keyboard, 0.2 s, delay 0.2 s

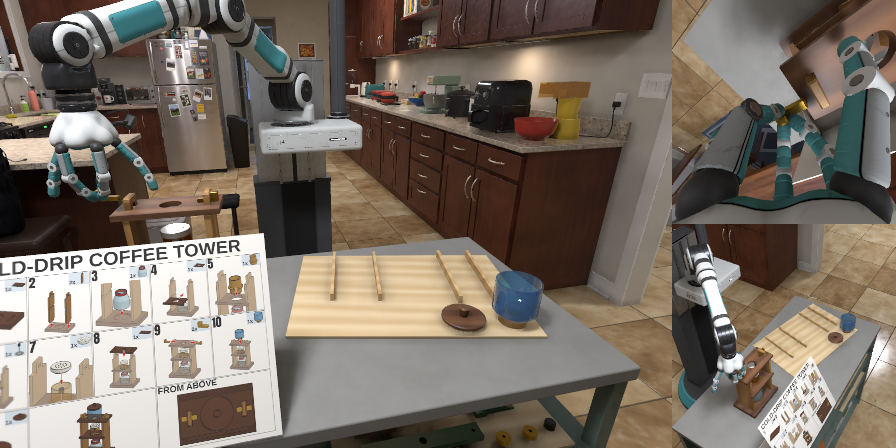R -451 206 698, -1 100 1, 21 1 -98, 9, tips 0 -12 146, 88 -28 145, 8 10 146, -7 10 146, -89 -29 145. Base. Camera 502, -1 37 93, 100 2 0

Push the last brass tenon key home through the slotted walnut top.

> d2 f1 x9
